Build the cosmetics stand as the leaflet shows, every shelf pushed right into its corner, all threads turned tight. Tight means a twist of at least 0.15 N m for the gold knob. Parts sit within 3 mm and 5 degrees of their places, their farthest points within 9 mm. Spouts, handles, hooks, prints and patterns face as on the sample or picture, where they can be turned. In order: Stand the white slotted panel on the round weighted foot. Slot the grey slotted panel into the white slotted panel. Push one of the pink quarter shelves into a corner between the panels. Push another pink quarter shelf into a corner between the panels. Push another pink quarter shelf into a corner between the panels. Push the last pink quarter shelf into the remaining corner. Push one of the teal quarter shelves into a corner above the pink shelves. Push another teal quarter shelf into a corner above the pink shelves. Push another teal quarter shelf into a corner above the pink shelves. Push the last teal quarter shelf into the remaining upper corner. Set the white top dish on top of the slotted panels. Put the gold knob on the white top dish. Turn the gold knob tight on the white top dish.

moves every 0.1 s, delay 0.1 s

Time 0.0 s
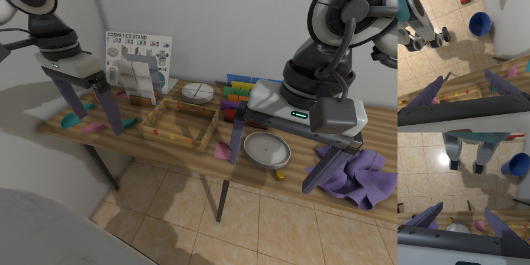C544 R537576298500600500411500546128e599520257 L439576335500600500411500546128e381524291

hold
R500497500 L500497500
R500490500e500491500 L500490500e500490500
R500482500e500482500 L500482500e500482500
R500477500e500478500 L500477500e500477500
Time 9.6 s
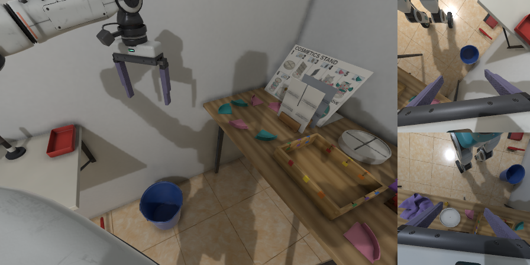C544 R594566250500600500455500589128e629528187 L462581373500600500405500532128e412525322

B500500563
L501500500 B500500557
R500500499 B500500551
B500500544
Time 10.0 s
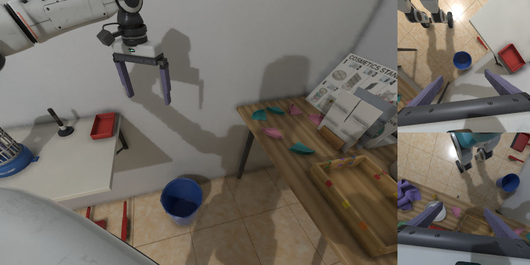C544 R594566250500600500455500589128e629528188 L462581373500600500405500532128e412525322

B500500536
B500500528
L501500500 B500500520
B500500512
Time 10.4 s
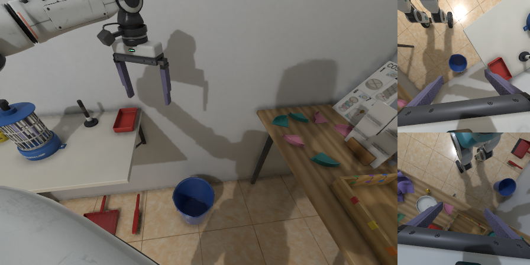C544 R594566250500600500455500589128e630528189 L462581373500600500405500532128e410525321

R501500499 L502500501 B500500503
B503500495
B507500487
L500500500 B511500478
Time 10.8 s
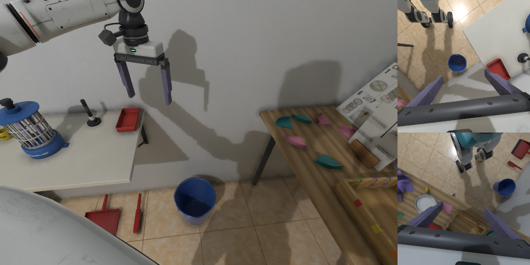C544 R595566250500600500455500589128e630528191 L463581373500600500405500532128e410525320

L501500500 B515500470
B519499463
L501500501 B523499456
B526499449
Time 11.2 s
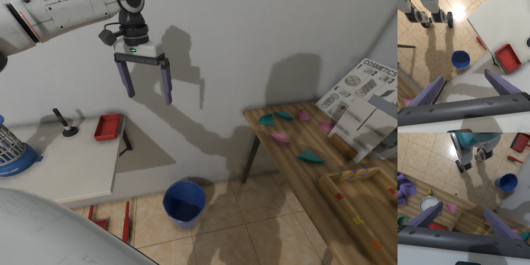C544 R595566250500600500455500589128e630528192 L463581373500600500405500532128e408525318

R500500499 B529498443
R500500499 L501500500 B532498437
B534498432
B536498428
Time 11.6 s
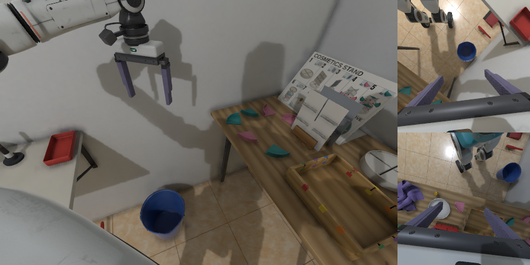C544 R595566249500600500455500589128e630528192 L463581373500600500405500532128e407525317

B538497425
L501500500 B539497422
B540497421
B541497420
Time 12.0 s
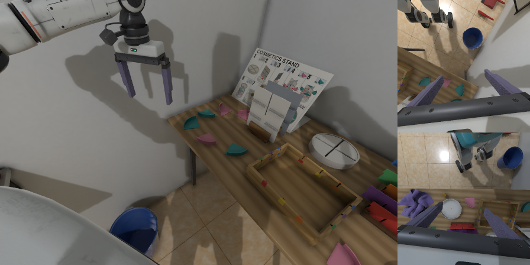C544 R595566249500600500455500589128e630528192 L463581373500600499405500532128e406525316

R500500499 B541497420
B540497420
B539497422
B538497424
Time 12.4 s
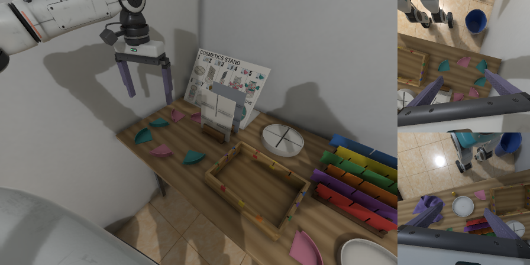C544 R595566249500600500455500589128e630528192 L463581373500600499405500532128e407525316

B536497428
B534498432
R500500500 B532498437
B530499442
